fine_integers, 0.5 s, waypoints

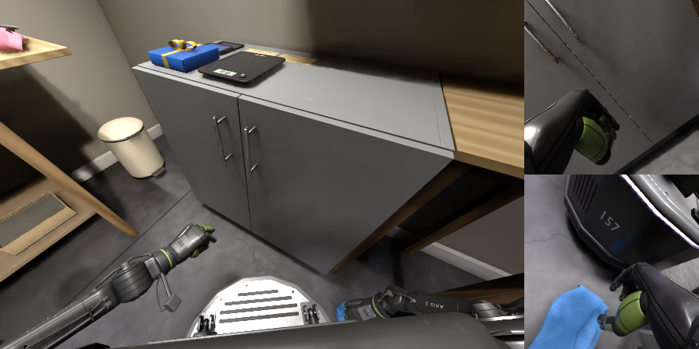R 103 -357 116, 1 -13 -99, -18 98 -13, 28, tips 15 17 124, 15 77 125, 6 44 74, -10 40 66, -22 39 59. L 332 136 408, 37 -35 -86, -63 59 -50, 0, tips 21 -44 80, 18 -47 124, 6 -43 74, -10 -40 66, -22 -38 60. Base. Camera 97 -7 975, 67 -5 -74, -8 -100 0
10312,-35745,11632,-2847,31192,-2034,2830,1520,1686,12421,1512,7679,12498,613,4355,7395,-991,3988,6562,-2157,3947,5908,33213,13559,40761,-11299,26126,-7073,0,2084,-4396,8023,1773,-4653,12413,598,-4345,7414,-1013,-4031,6623,-2195,-3838,6017,0,0,0

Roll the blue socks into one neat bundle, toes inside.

10113,-35447,9646,-2854,31230,-1939,2705,1519,1796,12422,1513,7683,12548,613,4355,7481,-980,4015,6622,-2127,3947,5913,33200,13560,40708,-11302,26128,-7075,0,2133,-4464,8078,1755,-4790,12457,590,-4365,7387,-1009,-4040,6647,-2185,-3840,6009,6,-3,-1
